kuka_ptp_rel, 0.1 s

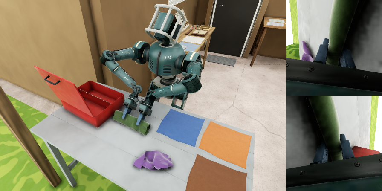R joints 102 14 -128 113 34 -71 32, 507 -48 34, 77 1 -64, 64 1 77, 26. L joints 101 19 -127 115 32 -72 31, 504 66 33, 77 0 -64, -64 -2 -77, 26. Torso joints 358. Base. Camera 1110 515 833, -66 -45 -60, -55 84 -2

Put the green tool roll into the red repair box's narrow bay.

R: PTP_REL {A1 0.10, A2 -0.07, A3 0.05, A4 -0.13, A5 0.00, A6 0.10, A7 -0.18}
R: GRIP(41.5)
L: PTP_REL {A1 0.10, A2 -0.18, A3 0.01, A4 -0.10, A5 0.05, A6 -0.23, A7 -0.14}
L: GRIP(35.7)
